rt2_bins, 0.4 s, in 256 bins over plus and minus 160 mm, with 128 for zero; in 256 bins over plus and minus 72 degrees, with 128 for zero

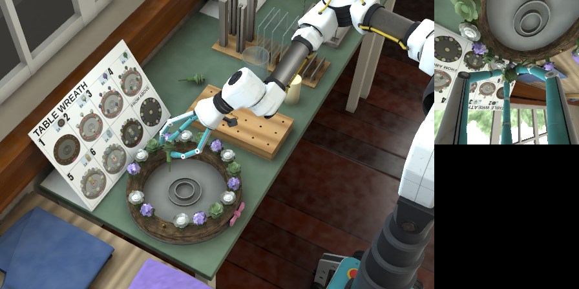R 659 153 949, 56 43 -71, -30 90 30, 33, tips 0 -19 199, 26 15 199, -17 10 199. Base. Camera -1 936 2229, 33 -52 -78, -85 -53 -1

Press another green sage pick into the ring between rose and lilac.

0 148 180 127 96 98 171 229 128 130 127 125 126 127 131 126 127 128 128 128
